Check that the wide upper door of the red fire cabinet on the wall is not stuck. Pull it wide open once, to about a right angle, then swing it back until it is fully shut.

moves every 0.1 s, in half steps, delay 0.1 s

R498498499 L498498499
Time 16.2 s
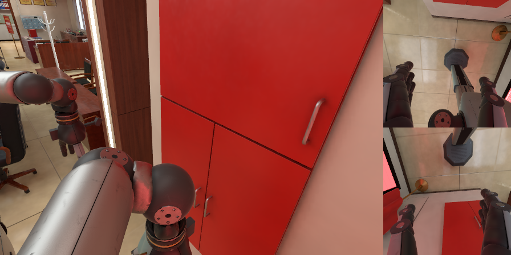C529 R494612301500600500432500573126t500425645i523574647m500574647r477574647e477549227 L411611386500600500568500427126t500576645i523426647m500426647r477426647e337549375

L498498500500500494500t500496500i500504500m500504500r500504500
R497500497 L500498502499500486500t500493500i500508500m500508500r500508500e468512504
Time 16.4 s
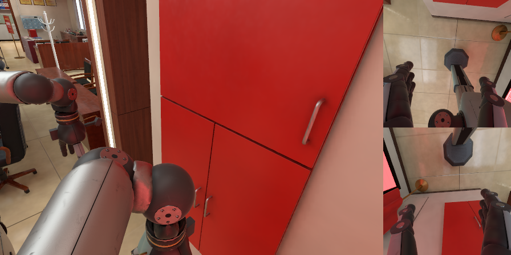C529 R494612301500600500432500573126t500425645i523574647m500574647r477574647e477549227 L411611387500600500568500427126t500576645i523426647m500426647r477426647e337549375

R497500497 L501496506497502472500t500490500i500510500m500510500r500510500e431536513
R497500495 L505492511496506451500t500489500i500510500m500510500r500510500
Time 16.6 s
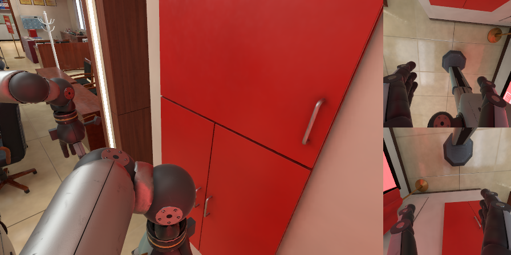C529 R494612301500600500432500573126t500425645i523574647m500574647r477574647e477549227 L413611387511599499567492427117t500569645i523434647m500434647r477434647e329553376

L506492515495508437500t500491500i500510500m500510500r500510500
R495500497e493496496 L509492518493508432500t500493500i500510500m500510500r500510500
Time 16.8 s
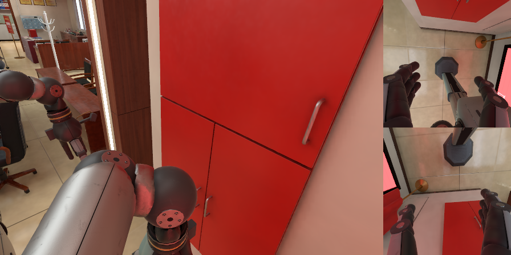C529 R494612300500600500432500573126t500425645i523574647m500574647r477574647e477549226 L414610389534594496561475425104t500562645i523440647m500440647r477440647e316566385

Re491496496 L515492519494508434500t500494500i500511500m500511500r500511500
R501502496 L520492516494510435500t500494500i500511500m500511500r500511500
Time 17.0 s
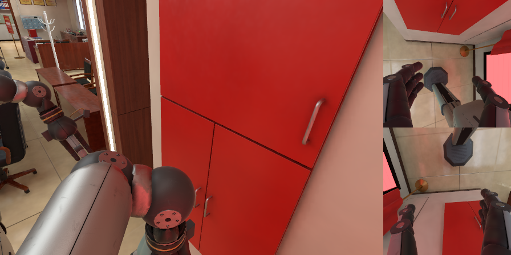C529 R494612300500600500432500573126t500425645i523574647m500574647r477574647e477549226 L416610391551586494553462424097t500560646i523445647m500445647r477445647e311575389

R504504491 L526492512496512435500t500493500i500511500m500511500r500511500
L531492509496512435500t500492499i500511500m500511500r500511500
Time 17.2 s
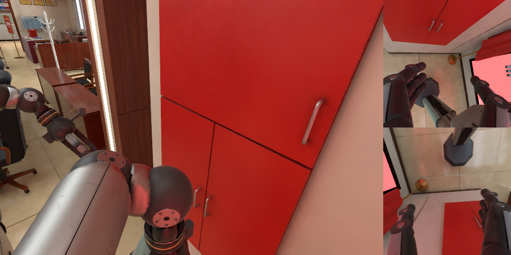C529 R494612300500600500432500573126t500425645i523574647m500574647r477574647e476549226 L418609393570570489539450423087t500557646i523452647m500452647r477452647e304594397

R501502489e490498494 L533492508497514437500t500491499i500511500m500511500r500511500
Re488498493 L533490510497516439500t500490500i500511500m500511500r500512500
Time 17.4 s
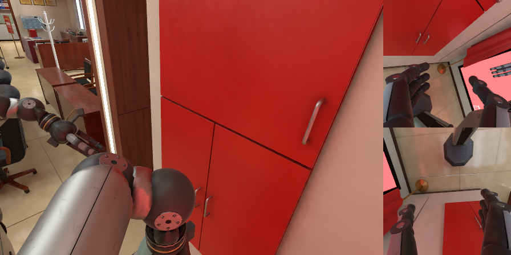C529 R494613299500600500432500573126t500425645i523574647m500574647r477574647e475549224 L424607394587546483517440422073t500551645i523460647m500460647r477460647e306626406

R498500492 L535490510498516443500t500490500i500512500m500512500r500512500
R500502492 L539490507501514446500t500490500i500512500m500512500r500512500
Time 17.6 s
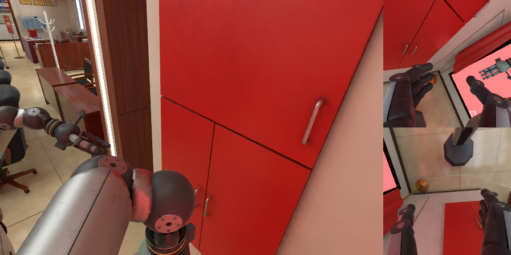C529 R494613299500600500432500573126t500425645i523574647m500574647r477574647e475549224 L427606395593531478502438422064t500547645i523465647m500465647r477466647e308635407

R502502491 L542490504502514448500t500490500i500505500m500505500r500505500
R501502489e492500494 L544488503502514452500t500490500i500505500m500505500r500505500
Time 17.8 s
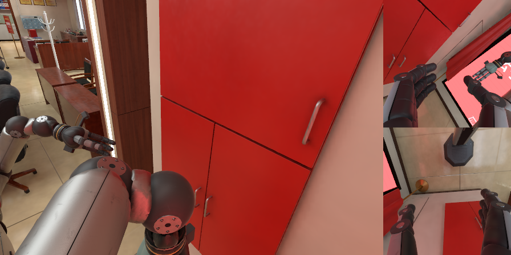C529 R494613299500600500432500573126t500425645i523574647m500574647r477574647e475549224 L431604396596512473486439422051t500542645i523472647m500472647r477473647e313650406

Re488498495 L546488503501514456500t500489500
R500502492 L547486499502514460500t500489500
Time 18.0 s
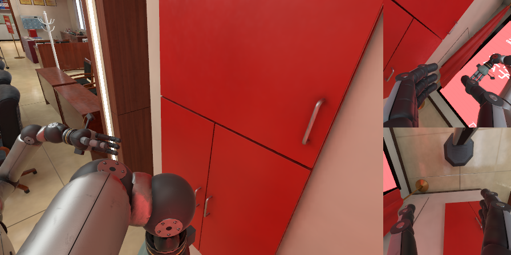C529 R494613298500600500432500573126t500425645i523574647m500574647r477574647e474549223 L438602397594491466467445423042t500534645i523475647m500475647r477475647e320664404

L549486500505514462500t500492498i500505499m500505499r500505499
R500500494 L553486499506512466500t500499500i500500499m500500499r500500499
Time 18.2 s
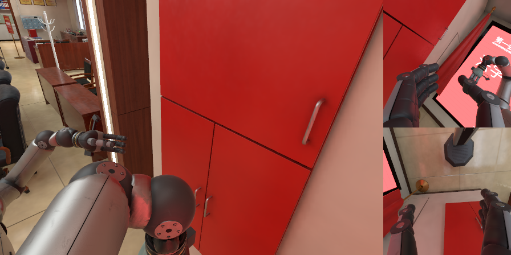C529 R494614297500600500432500573126t500425645i523574647m500574647r477574647e474549223 L442601397591482462458450424037t500530645i523476647m500475647r477476647e323666404

R500500494502500500500 L555484497506510468500t500498500i500499500m500499500r500499500
R500502492 L556482494507510469500t500498500
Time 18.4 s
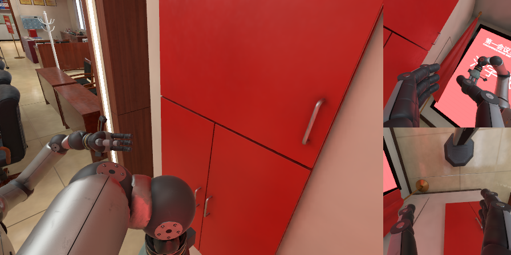C529 R494614297500600501432500573126t500425645i523574647m500574647r477574647e474549222 L449599397584469456447460425034t500528645i523476646m500476646r477477646e333671406

L558482492508510473500
R500500494 L561480489509506477500
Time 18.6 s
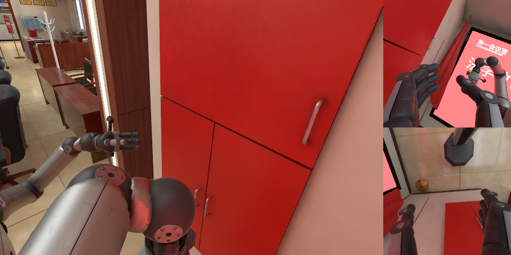C529 R494614297501600501432500573126t500425645i523574647m500574647r477574647e474550221 L456596396579462452440469427034t500527645i523476647m500476647r477476647e342673408

R500500494 L561478489510504481500t500499500e567488520
R499500494 L563478486512504483500e534450537
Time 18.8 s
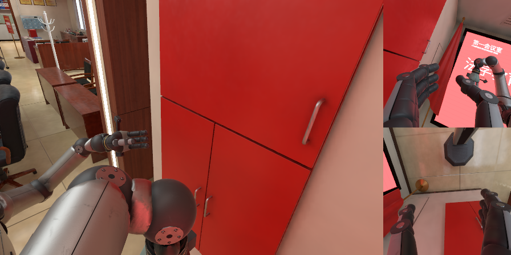C529 R495614297500600501432500573126t500425645i523574647m500574647r477574647e474550221 L461595395576458450437474427033t500527645i523475647m500475647r477476647e347673409

R497500495 L565478486511500485500e514418548
R497500495500502498500 L563478486511498487500e515412546
